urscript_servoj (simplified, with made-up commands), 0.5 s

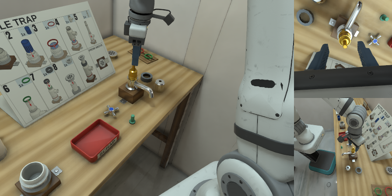R joints 7 22 106 0 53 121, 556 -60 993, 0 0 -100, -79 61 0, 56. Torso joints 482. Camera 51 268 1332, 59 -47 -65, -53 -84 12
servoj([0.1218, 0.3770, 1.8446, 0.0008, 0.9183, 2.1041])
rq_move(124)
set_torso([0.482])

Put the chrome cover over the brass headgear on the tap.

servoj([0.3263, 0.4507, 1.8460, 0.0062, 0.8411, 0.8148])
